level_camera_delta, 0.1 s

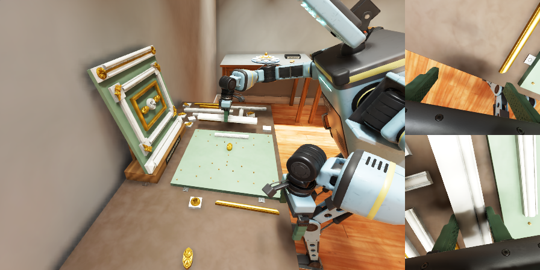R 117 549 1025, 0 100 0, -26 0 -97, 45. L 233 526 354, 0 100 0, 4 0 100, 110. Base. Camera 623, -3 54 84, 100 5 0

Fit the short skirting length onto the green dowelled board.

R522488457500522499489 L500500500
